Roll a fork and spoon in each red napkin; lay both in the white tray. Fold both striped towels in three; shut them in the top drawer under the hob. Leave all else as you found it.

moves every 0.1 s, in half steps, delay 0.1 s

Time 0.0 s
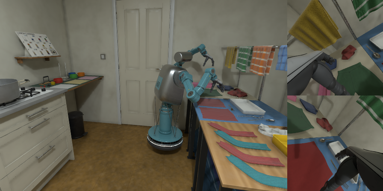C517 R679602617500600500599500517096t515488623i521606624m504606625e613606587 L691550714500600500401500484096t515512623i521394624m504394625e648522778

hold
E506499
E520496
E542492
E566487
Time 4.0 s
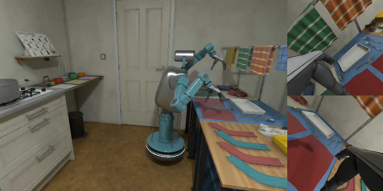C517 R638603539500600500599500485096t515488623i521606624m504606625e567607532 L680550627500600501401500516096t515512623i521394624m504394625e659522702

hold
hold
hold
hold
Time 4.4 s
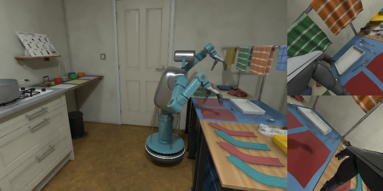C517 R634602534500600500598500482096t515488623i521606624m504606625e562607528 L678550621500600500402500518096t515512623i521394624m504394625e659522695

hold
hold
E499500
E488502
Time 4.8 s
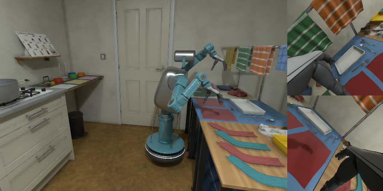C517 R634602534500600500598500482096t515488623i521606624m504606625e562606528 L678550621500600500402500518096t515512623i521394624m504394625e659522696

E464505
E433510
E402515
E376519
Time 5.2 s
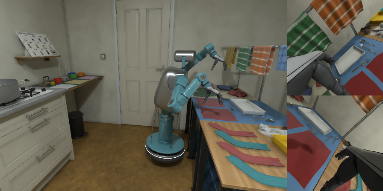C517 R634602534500600500598500482096t515488623i521606624m504606625e562606528 L678550621500600500402500518096t515512623i521394624m504394625e659522696

E357521
E348523
E348523
E358521
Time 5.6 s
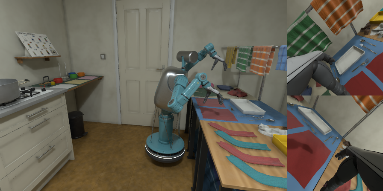C517 R634602534500600500598500482096t515488623i521606624m504606625e562606528 L678550621500600500402500518096t515512623i521394624m504394625e659522696

E378518
E406514
E439509
hold
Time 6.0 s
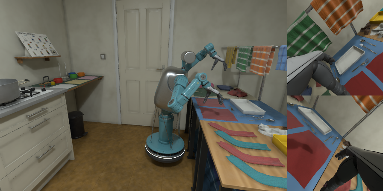C517 R634602534500600500598500482096t515488623i521606624m504606625e562606528 L678550621500600500402500518096t515512623i521394624m504394625e659522696

hold
hold
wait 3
R502500502 L500502502m500501500
R508500509t500506501i500494501m500494500 L503512508500504500500t500494501i500506501m500506500
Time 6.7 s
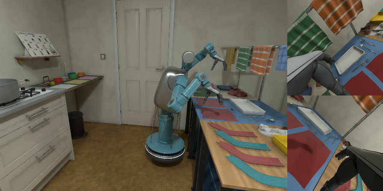C517 R634602534500600500598500482096t515488623i521606624m504606625e562606528 L678550621500600500402500518096t515512623i521394624m504394625e659522696

R517500517t500511501i500489501m500488500 L509526515500510500500t500489501i500511501m500512500
R529500527t500511501i500488501m500488500 L517542525500514500500t500489501i500512501m500512500
R541502535t500512500i500488500m500488500 L520554531500518500500t500487500i500512500m500512500
R546502542t500512500i500489500m500488500 L525566538500524500500t500488500i500511500m500512500
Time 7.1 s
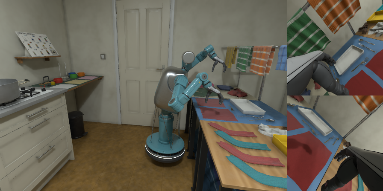C517 R637603537500600500598500482083t515497624i521595626m504596625e564604526 L679555624500600500403500524083t515502624i521405626m504404625e663525701

R551504545500502500500t500512500i500489500m500488500 L528572542500526500500t500488500i500511500m500512500
R551506547t500513500i500489500m500488500 L528576544500528502500t500487500i500511500m500512500e535550571
R553506547t500512500i500489500m500488500 L528576542500530502500t500488500i500512500m500512500
R553508547t500510500i500488500m500488500 L528574542500530500500t500490500i500512500m500512500
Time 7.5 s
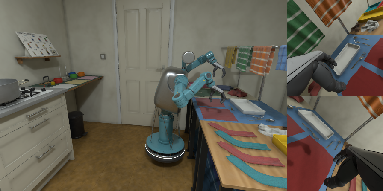C517 R648603547499600500598501481056t515511624i521582626m504582625e569592521 L685570632500600500409500542055t515489624i521418626m504418625e672535714

R553510547t500509500i500487500m500488500 L532574541500530500500t500491500i500512500m500512500
R553510545502502498500t500509500i500494500m500495500 L532574541500532500500t500491500i500506500m500505500
R553510545t500508500i500494500m500495500 L532572541500532500500t500497500i500504500m500504500
R553512545t500503500m500497500 L532568539500532500500t500497500i500502500m500502500e501554559
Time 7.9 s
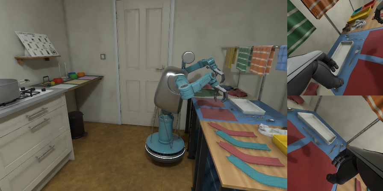C517 R659605557499600500598501480030t515523625i521568626m504569625e579574518 L691586641500600500421500562030t515477625i521432626m504432625e676548729

R553514545i500498500m500499500 L533564535500532500500t500499499i500504499
R553514545t500505499i500496499m500497499e573430519 L530560531500534500500t500492498i500506498m500504499
R553514545500502500500t500502500i500500499m500499500e578440524 L530558529500534500500t500499500i500501500m500501500
R553514545 L529554527500532500500t500495499i500502499m500502499
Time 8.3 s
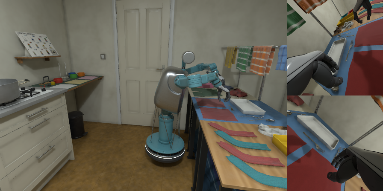C517 R670608566500600500598500480024t515527624i521565626m504566625e593556520 L698600648500600500438500579023t515473624i521436625m504434625e676560740

R553516545i500502500 L527550525500532500500t500502501i500497501m500498500
R553516543 L527546524500534500500
R553518543 L524544522500534500500i500497501
R555520543502502498500 L526542522500534500500
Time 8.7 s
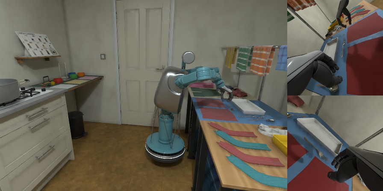C517 R682612576499600500598501479022t515528625i521565625m504566625e610546528 L704611654500600500459500591022t515472624i521435625m504434625e675569745

R552522541 L526540520500534500500
R552526539500502500500 L530536517500534500500
R550528538500502500500e566518537 L533534514500532500500
R550532540500502498500e563532531 L541532511500532498500
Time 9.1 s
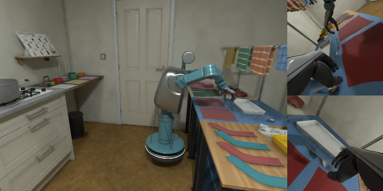C517 R693616585499600500597501478022t515528625i521565625m504566625e625543537 L710619658499600500483500598024t515472624i521434625m504433625e676576746

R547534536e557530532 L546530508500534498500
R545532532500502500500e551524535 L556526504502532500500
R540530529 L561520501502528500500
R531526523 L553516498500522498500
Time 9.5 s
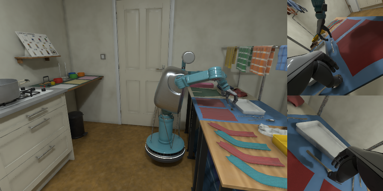C517 R703623593499600499597500476022t515528625i521565625m504566625e637549544 L719625660499600500506500600024t515472624i521434625m504433625e679581738

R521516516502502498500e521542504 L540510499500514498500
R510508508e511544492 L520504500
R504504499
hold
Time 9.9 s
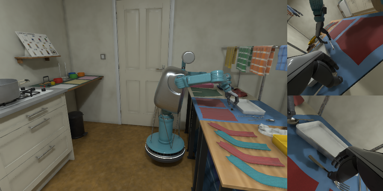C517 R708627596500600500597500475022t515528625i521565625m504566625e642556546 L728628659500600500518500598024t515472624i521434625m504433625e682582728

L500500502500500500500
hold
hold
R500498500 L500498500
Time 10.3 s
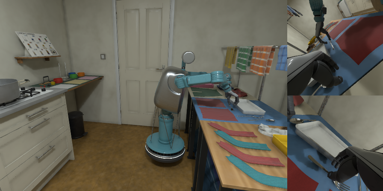C517 R708627596500600500597500475022t515528625i521565625m504566625e642556546 L728628659500600500518500598024t515472624i521434625m504433625e682582728

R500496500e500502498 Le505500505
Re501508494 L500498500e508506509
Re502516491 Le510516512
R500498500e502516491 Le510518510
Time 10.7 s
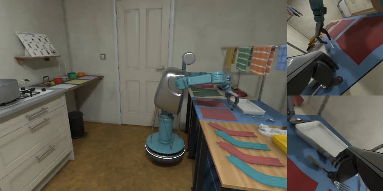C517 R708627596500600500597500475022t515528625i521565625m504566625e642557546 L728628659500600500517500598024t515472624i521434625m504433625e682583729

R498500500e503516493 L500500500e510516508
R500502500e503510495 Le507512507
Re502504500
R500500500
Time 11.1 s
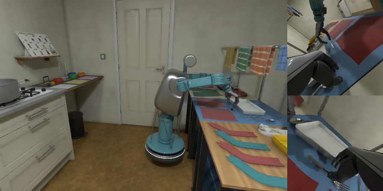C517 R708627596500600500597500475022t515528625i521565625m504566625e643560544 L728628659500600500517500598024t515472624i521434625m504433625e684586731

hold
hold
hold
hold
